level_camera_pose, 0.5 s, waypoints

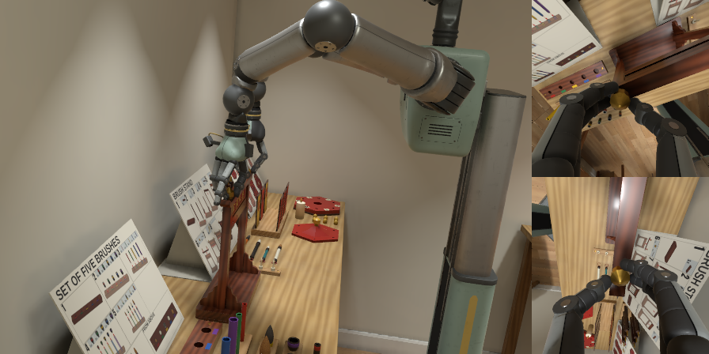R -23 386 1567, 1 100 0, -100 1 -6, 23, tips 0 -21 145, 23 9 147, 0 20 147, -23 80 145. L -53 390 1319, 0 100 0, 61 0 80, 21, tips 0 19 145, 23 -12 147, 0 -19 146, -23 -78 145. Base. Camera 743, 2 25 97, 100 -9 0
R494596642501600500400501494023t500500500i500500500m500500500r500500500 L487597580500600500561500580021t500500500i500500500m500500500r500500500 B500500500

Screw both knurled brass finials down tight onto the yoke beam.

R493594641501600499452500412037t500491500i500519499m500506499r500517490 L487595581500600500465500594037t500509499i500484499m500494500r500486492
